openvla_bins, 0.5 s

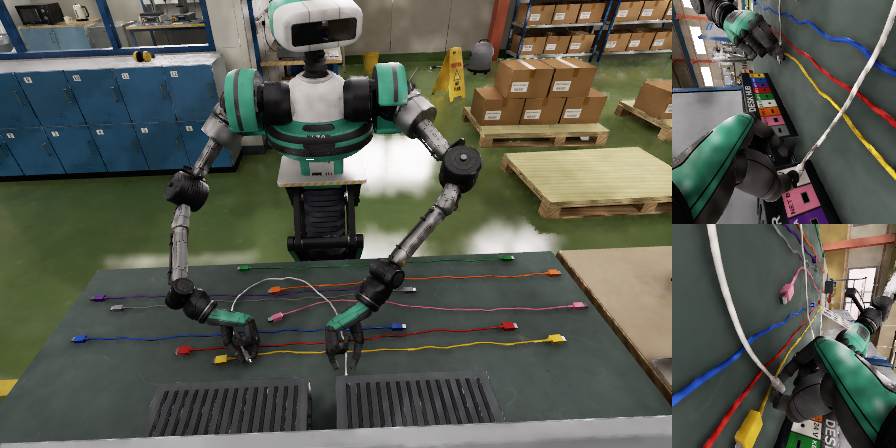R -216 322 895, 33 94 -10, 90 -28 32, 5, tips 15 33 124, 15 62 126, 6 43 74, -10 40 66, -22 39 59. L 18 310 815, 4 99 -16, 100 -4 -1, 11, tips 16 -28 124, 15 -65 125, 7 -43 74, -10 -40 66, -21 -39 60. Base. Camera 795, -3 -81 -59

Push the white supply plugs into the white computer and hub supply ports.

127 126 129 127 116 119 0 128 131 129 128 122 128 128 128 128 128 128 128 129 128 128 128 128 128 128 128 128 30 128 128 128 128 128 128 128 128 128 128 128 128 128 128 128 128 128 128
